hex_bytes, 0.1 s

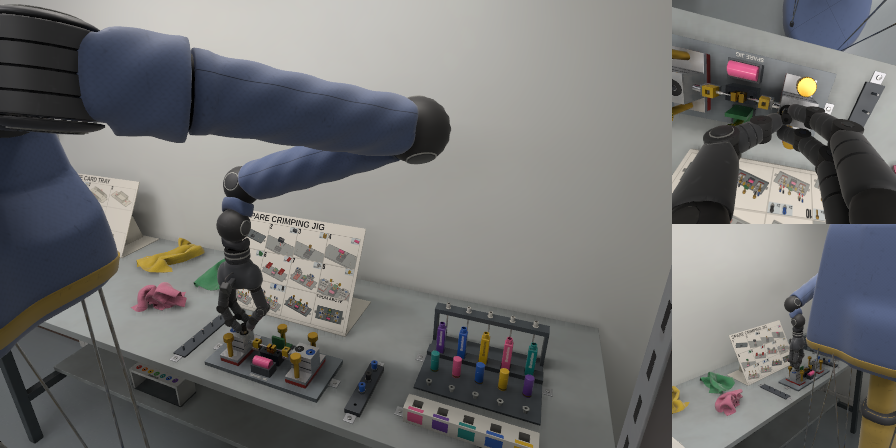R -244 640 922, 0 100 0, -96 0 28, 0, tips 0 -13 176, 15 14 178, -15 1 174. Base. Camera 1543, -1 38 92, 100 3 0

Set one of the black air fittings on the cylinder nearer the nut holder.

7FF8017F7800800800FFF8007D3807800841814800818809800800800
